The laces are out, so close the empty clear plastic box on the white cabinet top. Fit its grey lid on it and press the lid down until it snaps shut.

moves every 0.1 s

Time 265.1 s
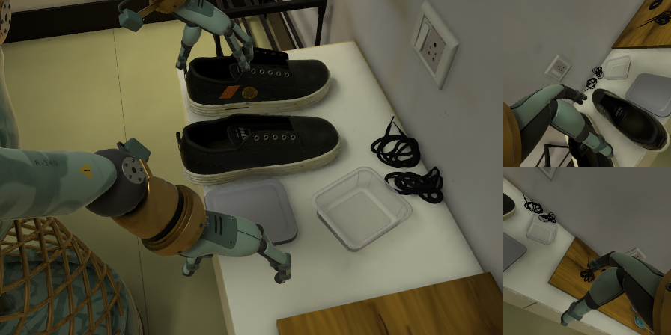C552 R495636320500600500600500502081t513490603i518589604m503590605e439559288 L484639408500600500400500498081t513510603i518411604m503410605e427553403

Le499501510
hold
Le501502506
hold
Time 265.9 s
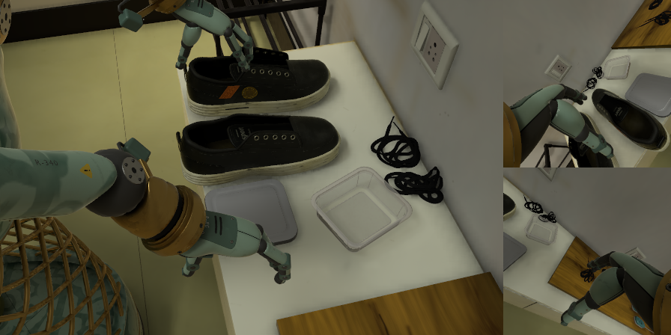C552 R495636320500600500600500502081t513490603i518589604m503590605e439559288 L484639408500600500400500498081t513510603i518411604m503410605e426553408

hold
hold
Le501501504
hold
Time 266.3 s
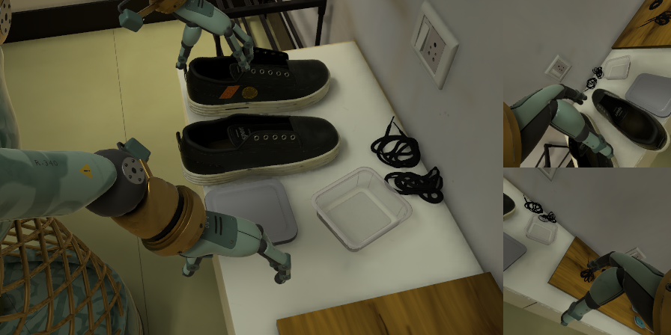C552 R495636320500600500600500502081t513490603i518589604m503590605e439559288 L484639408500600500400500498081t513510603i518411604m503410605e425554409

L501502498
L503505493499498500500
L507511486498496501500e518505496
L512518477497495502500
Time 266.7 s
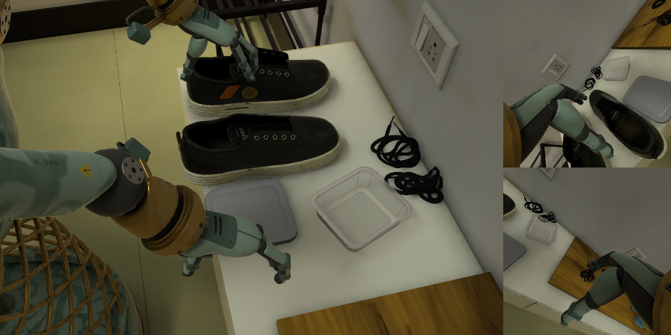C552 R494636320500600500600500502081t513490603i518589604m503590605e439559288 L487642403499600498400498494081t513510603i518411604m503410605e429555409

L516524470495493503500
L518528466494492503500
L519530464493491503500
L520532465493489502500
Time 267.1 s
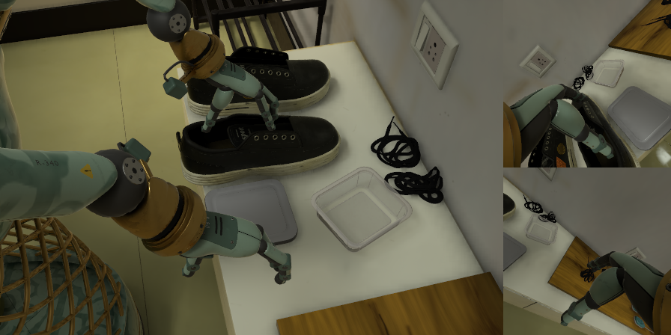C552 R495636320500600500600500502081t513490603i518589604m503590605e439559288 L495655388494599489402492482081t513510603i518411604m503410605e445562399

L521535469493487502500
L521538475493486502500
L521539479493485502500
L520538484493485501500
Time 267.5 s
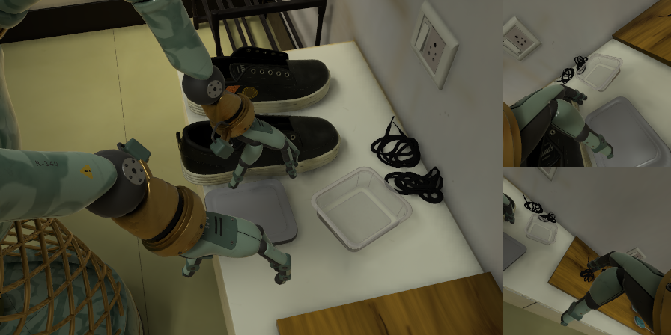C552 R495636319500600500600500502081t513490603i518589604m503590605e438559288 L505672377494597478409485462081t513510603i518411604m503410605e458578387

L516531488495487500500
L511521492497491500500
L507512495498495500500
hold
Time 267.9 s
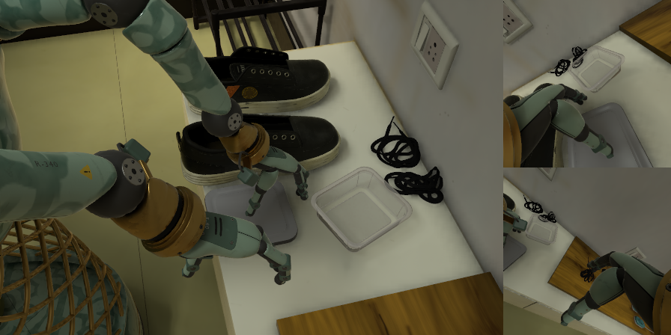C552 R495636319500600500600500502081t513490603i518589604m503590605e438559288 L510681373496596473414482452081t513510603i518411604m503410605e461589379

L499500501499499499500
hold
hold
hold
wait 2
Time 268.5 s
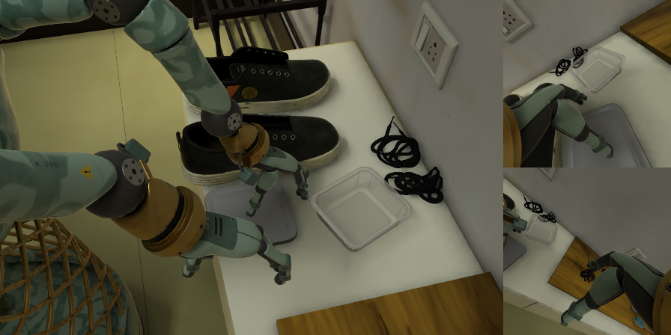C552 R495636319500600500600500502081t513490603i518589604m503590605e438559288 L510681373496596472414483452081t513510603i518411604m503410605e461589380

L498500501
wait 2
L497502501
L496505501
L495508502500501500500
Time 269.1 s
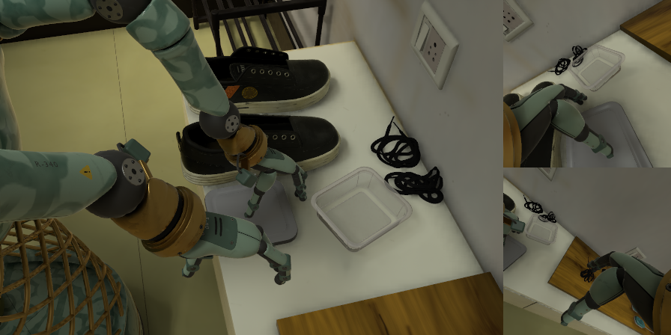C552 R495636319500600500600500502081t513490603i518589604m503590605e438559288 L509682373496596472414483452081t513510603i518411604m503410605e462589381

L494509501
L490508500
L486505499
L482503498
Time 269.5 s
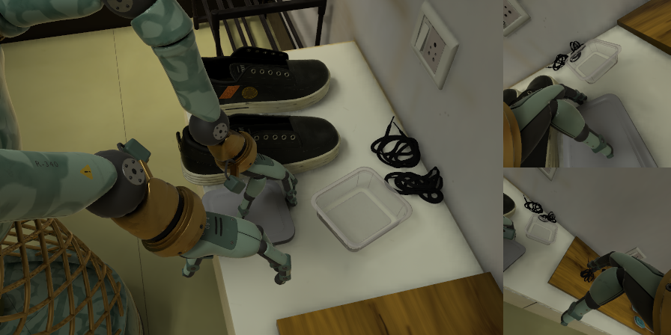C552 R495636319500600500600500502081t513490603i518589604m503590605e438559288 L504685373496596472414483453081t513510603i518411604m503410605e463591386

L481501498e501499510
L484499499e501499508
L489498500
L493493500
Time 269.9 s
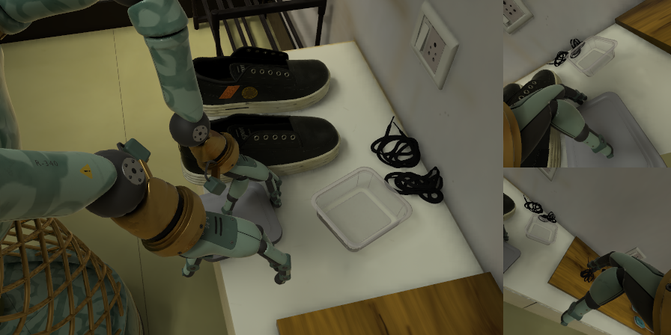C552 R495636319500600500600500502081t513490603i518589604m503590605e439559288 L499684372496596472414483453081t513510603i518411604m504410605e463589390

L496488500499499501500
L494486498495495501500
L490487496491491501500t500496501i500504501m500504500
L485492495487487502500t500488501i500512501m500512500
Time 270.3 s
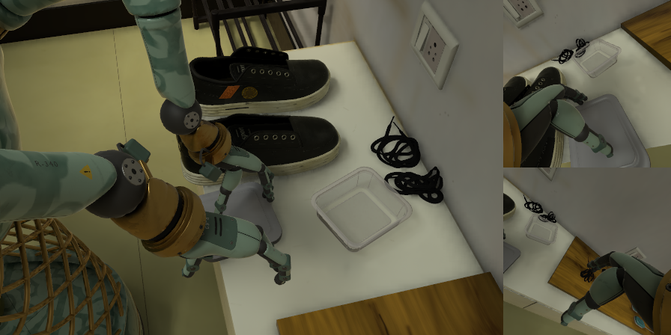C552 R495636319500600500600500502081t513490603i518589604m503590605e439559288 L495678370498593462419477446081t513508604i518414605m504412605e462584392

L481497493483483503500t500489501i500513501m500512500
L479500491481481504500t500488500i500511500m500512500
L478502491481481504500t500489500i500510500m500512500
L477502490481480504500t500488500i500511500m500512500
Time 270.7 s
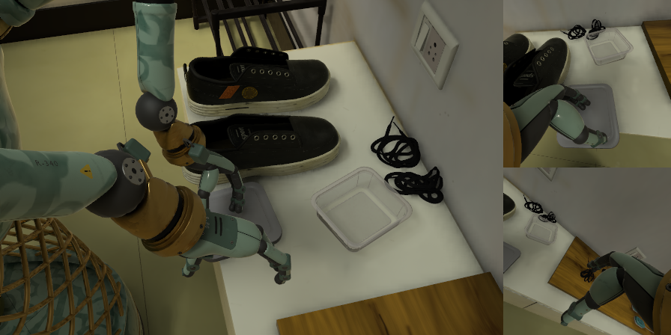C552 R495636320500600500600500502081t513490603i518589604m503590605e439559288 L487678365508579439439456435052t513493605i518429606m504429605e462588406

L477502490481480503500t500488500i500511500m500512500
L477502491481481503500t500489500i500510500m500511500
L478503494481481503500t500492499i500505499m500503499
L481503500480480503500t500500499i500504500m500503500
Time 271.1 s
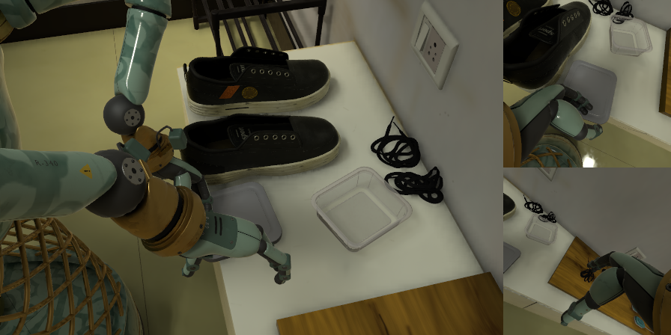C552 R495636319500600500600500502081t513490603i518589604m503590605e439559288 L477678362527558423461434436029t513481604i518440605m504439605e462601417

L484502506480480503500t500497499i500504499
L486502513480481502500t501485496i500512497m500507498
L488503518480481502500t500498500i500502500m500501500
L489502519481481502500t501490498i500506499m500504499
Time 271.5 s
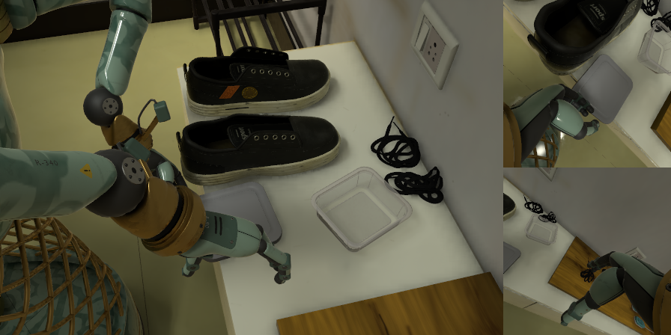C552 R495636320500600500600500502081t513490603i518589604m503590605e439559288 L473679368549535420482415451017t513475603i518447604m504443604e452614432

L490502518481481501500t499507502i500494501m500498501
L490502518480481501500i500495501
L489502519480481502500
L490502518481481502500
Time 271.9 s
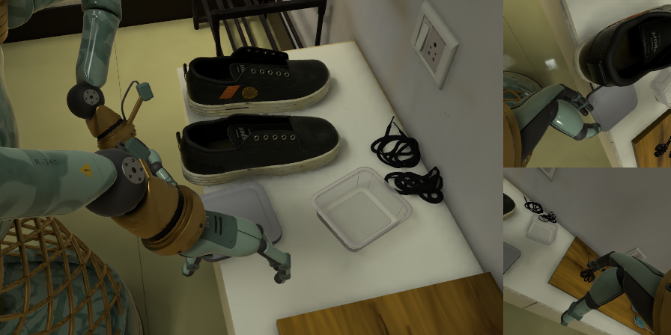C552 R495636320500600500600500502081t513490603i518589604m503590605e439559288 L469679377571514431495403476025t512480604i518442605m504441605e437621443

L491503517482482501500i500499500
L493507514484484501500
L495511510487487501500
L498516505492492500500
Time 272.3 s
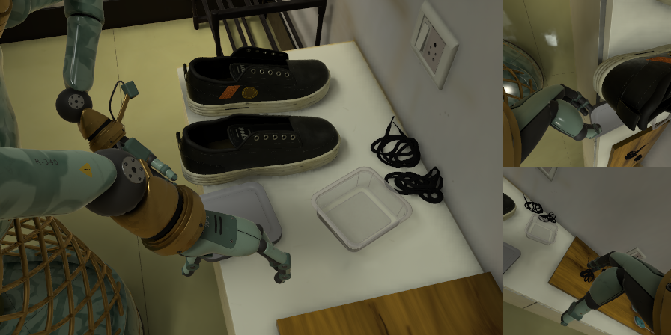C552 R495636320500600500600500502081t513490603i518589604m503590605e439559288 L467682383585501447500400497026t512480604i518441605m504441605e429625446

L500520501496496500500
L501516499
L501511499
L501506499
